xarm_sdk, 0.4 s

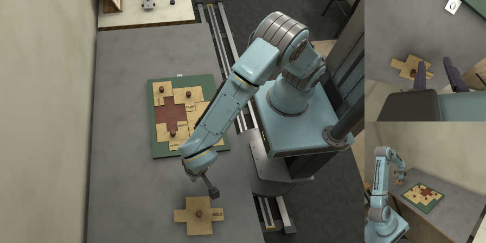R 484 305 79, 0 0 -100, -79 -62 0, 34. Base. Camera 561 608 921, -6 -52 -85, -99 12 0
arm.set_servo_cartesian([484.5, 304.6, 79.4, 179.8, 0.1, -52.0])
arm.set_gripper_position(396)
base.move(0.0, 0.0, 0.0)

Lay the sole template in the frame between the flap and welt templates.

arm.set_servo_cartesian([498.5, 394.7, 61.6, 180.3, 0.2, -69.4])
base.move(0.0, 0.1, 0.0)
